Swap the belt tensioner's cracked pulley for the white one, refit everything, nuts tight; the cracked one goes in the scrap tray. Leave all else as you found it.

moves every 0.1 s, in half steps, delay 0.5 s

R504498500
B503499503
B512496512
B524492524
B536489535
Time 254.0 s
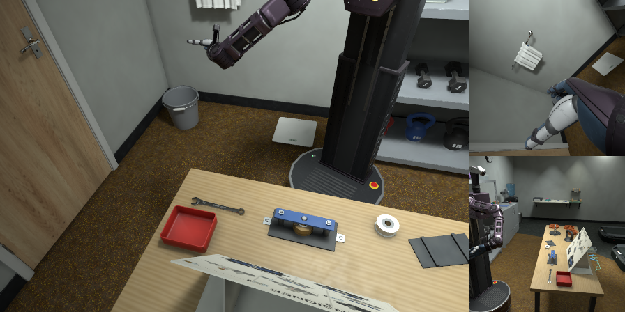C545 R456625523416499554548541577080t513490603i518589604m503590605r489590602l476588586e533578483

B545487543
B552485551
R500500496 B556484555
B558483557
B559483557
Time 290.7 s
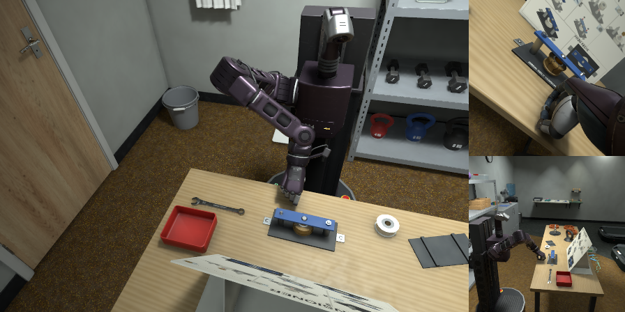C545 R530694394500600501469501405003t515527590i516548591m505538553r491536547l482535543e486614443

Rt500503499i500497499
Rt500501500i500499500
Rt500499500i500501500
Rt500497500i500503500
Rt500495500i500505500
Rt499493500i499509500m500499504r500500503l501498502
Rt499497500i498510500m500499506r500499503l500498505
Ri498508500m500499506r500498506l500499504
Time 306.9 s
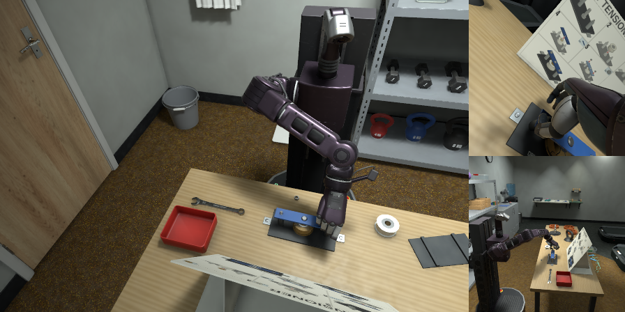C545 R546679358500600501469501405014t517520591i514558591m505537562r491534556l482533550e505621428

R544498506
R547500489
R546500486
R515500488i501495499
R475498487
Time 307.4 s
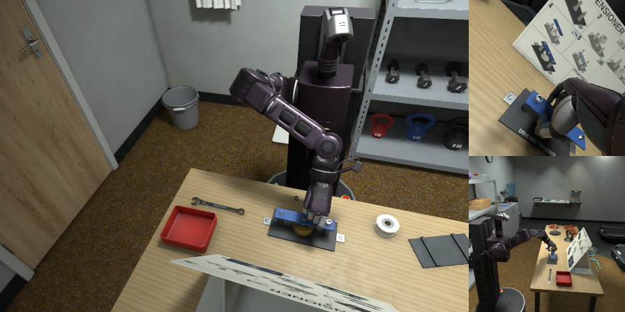C545 R543679366500600500469500405013t514521590i514558591m505537562r491534556l482533550e500617432

R467500492
R486500496
R500500500i500501500
hold
hold
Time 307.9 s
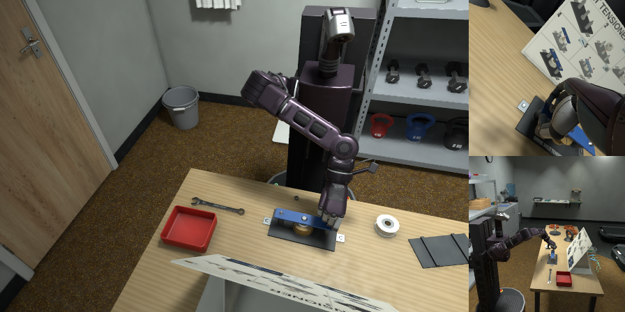C545 R547679363500600500469500405014t514521591i514557592m505537562r491534556l482533550e505618430

hold
hold
R502498501500514500500
R503500502500528500500
R503500502500536500500
R503500502499538502500
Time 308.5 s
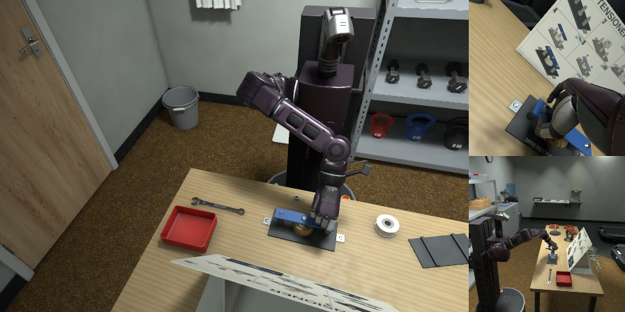C545 R545679362500600500469500405014t514521591i514558592m505537562r491534556l482533550e503619430

R502500501499538502500
R502500501500536500500
R502500501500534500500e523512489
R501500503499530502500
R501500503499520502500
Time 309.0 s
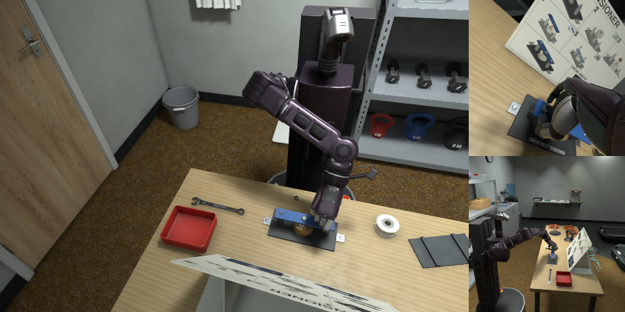C545 R545679362500600500448500415014t514521591i514558592m505537562r491534556l482533550e509618428

R503500502
hold
hold
Rt501505500i500495500
hold
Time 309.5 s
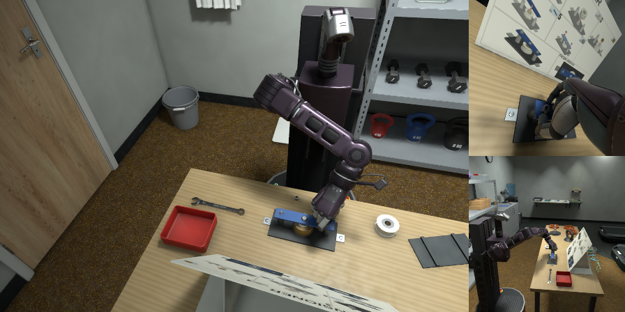C545 R545679362500600500426500433014t514521591i514558592m505537562r491534556l482533550e516620426

Ri501495500
Ri500495500
Rt500501500i501495500
Rt500501500i501495500
Rt500502500i500500499
Rt500503500
